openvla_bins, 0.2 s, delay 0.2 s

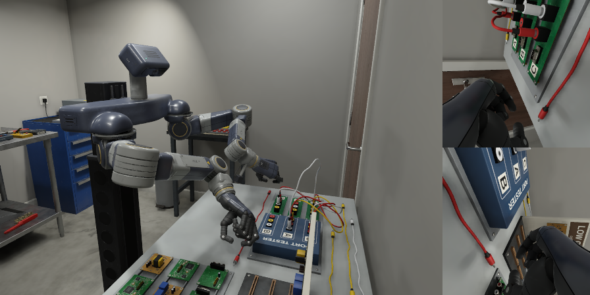R 40 265 775, -23 87 -44, 94 9 -32, 9, tips 17 30 106, 18 65 108, 6 43 74, -10 41 66, -22 40 59. L 208 145 1223, 25 54 80, -93 -9 35, 9, tips 17 -30 106, 18 -65 108, 7 -43 74, -10 -40 67, -21 -39 59. Base. Camera 508, 0 -97 -26

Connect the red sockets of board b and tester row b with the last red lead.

127 130 129 128 128 128 27 128 128 128 128 128 128 128 128 128 128 128 128 128 128 128 127 130 129 128 128 128 26 128 128 128 128 128 128 128 128 128 128 128 128 128 128 128 128 128 128
